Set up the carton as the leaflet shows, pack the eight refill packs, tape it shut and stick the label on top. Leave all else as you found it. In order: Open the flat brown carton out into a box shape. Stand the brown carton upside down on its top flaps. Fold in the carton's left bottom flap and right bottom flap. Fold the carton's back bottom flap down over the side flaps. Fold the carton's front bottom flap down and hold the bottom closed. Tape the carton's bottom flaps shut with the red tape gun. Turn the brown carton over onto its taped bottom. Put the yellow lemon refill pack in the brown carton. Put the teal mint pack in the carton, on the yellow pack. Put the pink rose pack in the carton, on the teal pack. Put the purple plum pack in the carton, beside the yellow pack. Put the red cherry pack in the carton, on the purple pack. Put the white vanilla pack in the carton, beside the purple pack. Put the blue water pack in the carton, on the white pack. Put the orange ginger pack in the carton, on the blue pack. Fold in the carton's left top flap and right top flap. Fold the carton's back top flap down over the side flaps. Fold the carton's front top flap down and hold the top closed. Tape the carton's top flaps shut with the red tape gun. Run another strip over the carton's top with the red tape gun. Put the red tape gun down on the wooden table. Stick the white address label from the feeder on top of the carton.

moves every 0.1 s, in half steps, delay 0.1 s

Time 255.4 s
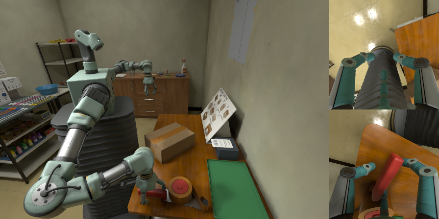C526 R477660360499599512524488596081t500470647i544525646m443533646e418599316 L462613561500600500600500507049t500533646i528484647m472484647e400559594

Rt500528483
Rt500522485
Rt500519487m500498501
Rt500518486i499495500m501494501
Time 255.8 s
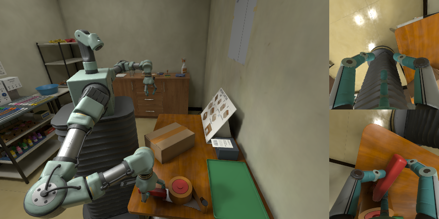C526 R477661360499599512524488596063t500497637i543527646m445535646e418599316 L462613561500600500600500507049t500533646i528484647m472484647e400559594

Rt500518487i499490501m501490502
Rt500517486i498483501m503485502
Rt500517485i495482500m505481501
Ri493480499m507480501
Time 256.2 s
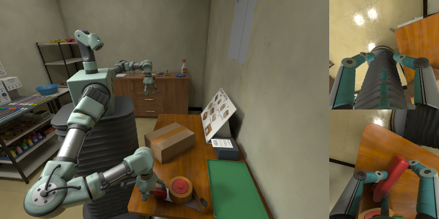C526 R477660360499599512524488596064t500501636i543531647m444536646e418599316 L462613561500600500600500507049t500533646i528484647m472484647e400559594

hold
hold
R500480500506504505500 L503498470t500509500i507496500m492496500
R504460501512504514500 L510500439t500517500i515492500m485492500
